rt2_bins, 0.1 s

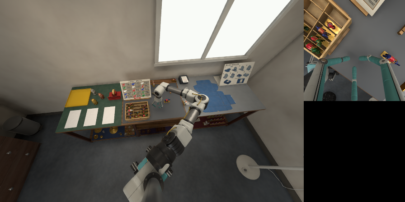R 408 -498 110, 2 -1 -100, -45 -89 0, 35, tips 0 -24 200, 20 12 199, -21 12 200. Base. Head -44 58. Camera 41 -59 1140, 38 -36 -85, -69 -72 0

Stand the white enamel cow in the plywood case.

0 123 119 128 130 126 98 204 128 128 128 128 128 128 128 128 128 128 128 128 128 128
